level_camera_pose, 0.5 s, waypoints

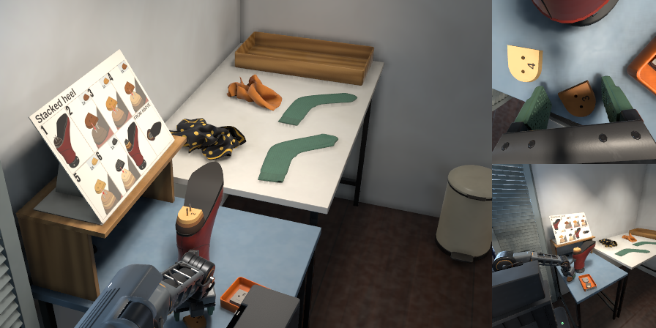R -120 1129 1111, -8 95 32, 97 0 26, 72. Base. Camera 1159, 1 53 84, 100 -1 0
R470782528492595532597500526072 B500500500

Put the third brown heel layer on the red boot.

R470785528492595532597500526072
